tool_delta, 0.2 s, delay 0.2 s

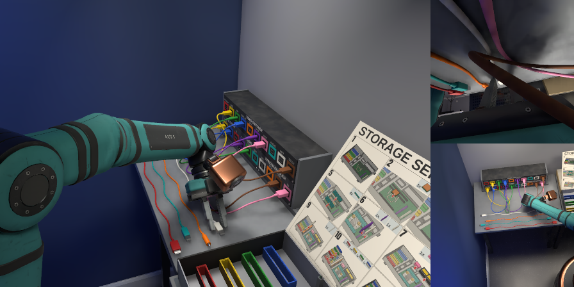R 21 625 712, 26 71 -66, 93 0 37, 23. Camera 641, 1 48 88, 100 -2 0

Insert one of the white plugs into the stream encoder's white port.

R500498499499500499477
